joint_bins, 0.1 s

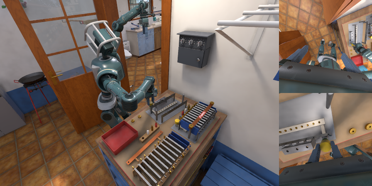R joints 94 69 -99 130 -92 86 -56, 341 -263 997, -1 -1 -100, -90 -45 1, 34. L joints 160 9 -135 55 -23 115 -148, 396 131 1448, 0 0 -100, 0 -100 0, 110. Torso joints 452. Base. Camera 193 -1086 1683, 7 82 -57, 99 -14 -9

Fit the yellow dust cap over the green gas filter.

125 128 127 128 125 126 127 1 128 128 128 128 128 128 128 255 128 128 128 128
